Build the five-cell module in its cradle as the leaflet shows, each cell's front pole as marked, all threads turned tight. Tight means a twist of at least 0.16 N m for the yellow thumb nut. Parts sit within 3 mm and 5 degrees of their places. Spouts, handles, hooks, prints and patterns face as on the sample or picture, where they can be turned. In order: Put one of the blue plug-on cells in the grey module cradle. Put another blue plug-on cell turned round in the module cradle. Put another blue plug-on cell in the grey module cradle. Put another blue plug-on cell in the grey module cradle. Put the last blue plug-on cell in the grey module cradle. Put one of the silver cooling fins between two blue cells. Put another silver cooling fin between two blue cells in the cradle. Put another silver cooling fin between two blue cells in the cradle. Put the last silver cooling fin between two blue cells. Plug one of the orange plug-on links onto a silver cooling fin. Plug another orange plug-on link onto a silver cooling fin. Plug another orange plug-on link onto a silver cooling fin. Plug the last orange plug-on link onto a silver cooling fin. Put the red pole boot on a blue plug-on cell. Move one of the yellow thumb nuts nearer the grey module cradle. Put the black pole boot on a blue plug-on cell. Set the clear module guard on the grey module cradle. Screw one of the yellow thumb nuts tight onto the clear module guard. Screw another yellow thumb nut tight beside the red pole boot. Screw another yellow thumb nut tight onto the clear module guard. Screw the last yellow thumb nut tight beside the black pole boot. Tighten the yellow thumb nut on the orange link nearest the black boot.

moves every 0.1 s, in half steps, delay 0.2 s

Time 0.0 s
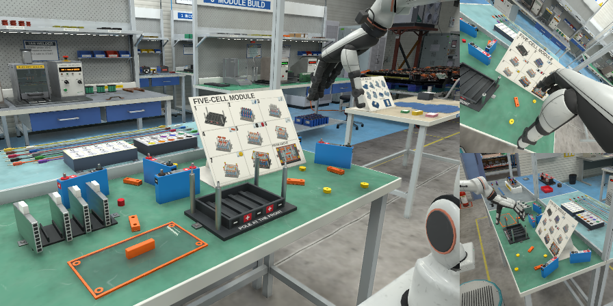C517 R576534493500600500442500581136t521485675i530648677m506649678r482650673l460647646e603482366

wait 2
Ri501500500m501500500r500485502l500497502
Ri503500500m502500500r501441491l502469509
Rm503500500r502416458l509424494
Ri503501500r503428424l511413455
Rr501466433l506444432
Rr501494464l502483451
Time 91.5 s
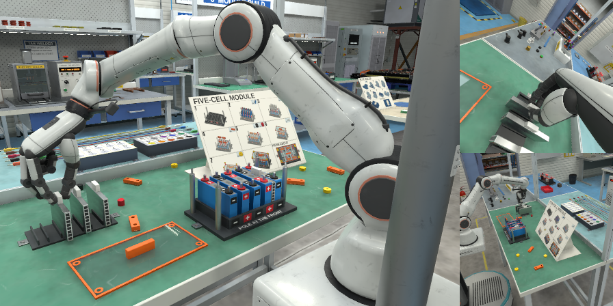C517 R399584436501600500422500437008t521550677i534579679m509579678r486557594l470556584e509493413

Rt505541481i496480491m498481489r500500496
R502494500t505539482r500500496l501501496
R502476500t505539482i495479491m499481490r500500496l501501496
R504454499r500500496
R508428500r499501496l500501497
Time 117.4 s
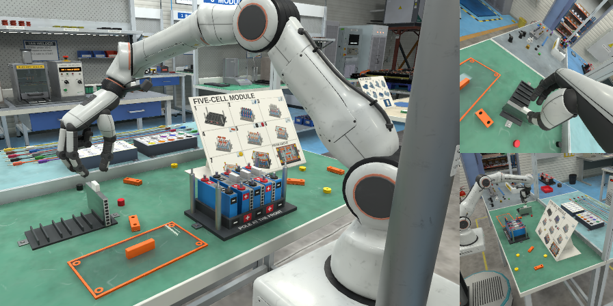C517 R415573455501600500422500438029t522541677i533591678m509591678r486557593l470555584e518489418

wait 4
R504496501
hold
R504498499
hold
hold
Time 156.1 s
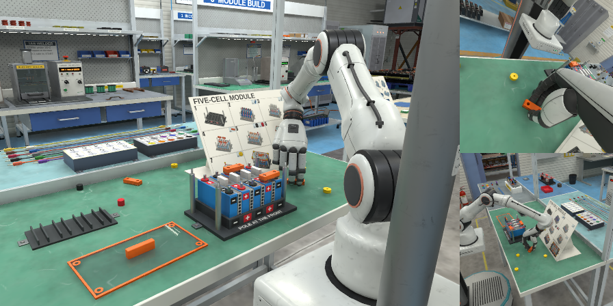C517 R557604516500600500480500402018t521546677i534585678m509585678r486557594l470556584e563502453

Rr500500496l501501496
R502498498i496478491m499481490r500500496l501501496
R500482498r500500496
R500460498r500501496l500501497
R496432493500498500500r500501496l500501497
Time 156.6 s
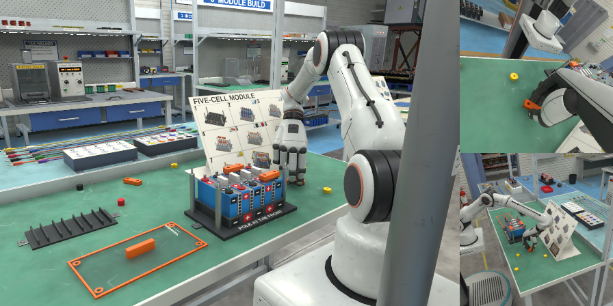C517 R557604516500600500480500402014t521549677i534583678m509585678r486557587l470557578e563502453

R491414486500496500500
R482406473500490500500r499501496l500501497
R473414461500484498500
R461426445498480498500
R453438433498476498500r500502498l500501499
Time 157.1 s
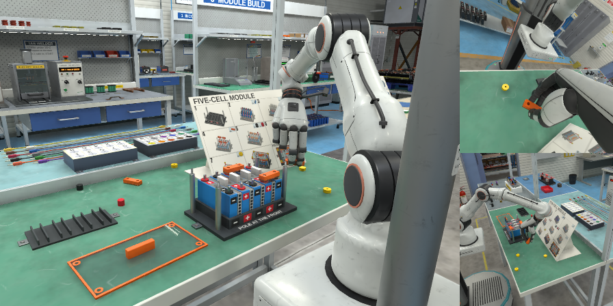C517 R555584512499600501486500401014t521549677i535583678m509585678r486558582l469558574e562494447

R446456424498472498500
R443468418496468499500
R443478416496466499500
R440480415496468499500
R440482415496468501500
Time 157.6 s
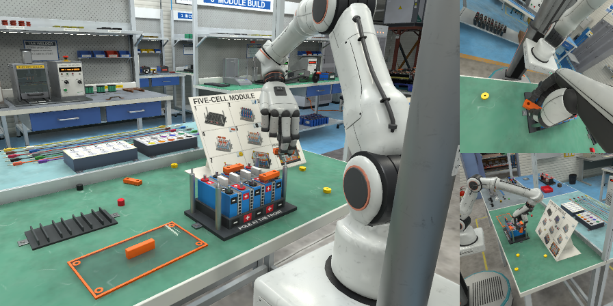C517 R541570493500600500512500401014t521549677i535583678m509585678r486560580l469559572e556480430

R442482414498468500500
R442482414498468498500
R440482415496466499500
R441484417496468501500
R443492418496470501500
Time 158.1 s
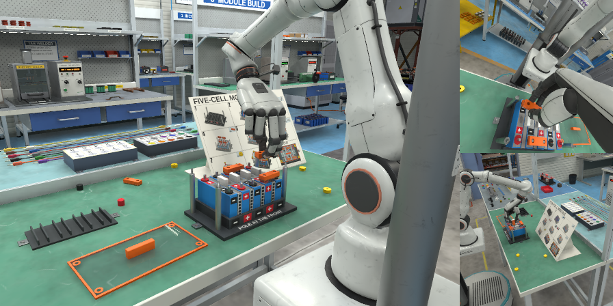C517 R525566470501600500542500409014t521549677i535583678m509585678r486560580l469559572e552472412

R454516432496474501500
R467542450498480500500t507542481r499501499
R484546473498490500500
R496532491
R502516500
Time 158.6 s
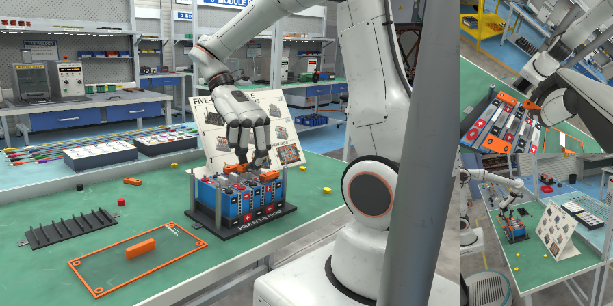C517 R513570453502600499562499422013t521549677i535583678m509585678r486560579l469560572e549469402

R502504500
hold
hold
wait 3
R504498501
hold
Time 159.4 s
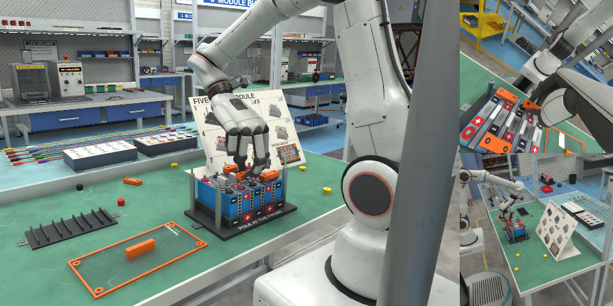C517 R513573452501600499563498422013t521549677i535584678m509585678r485560579l469560572e548469403

hold
hold
R502502500500504500500
R504504499502506498500
R504508499
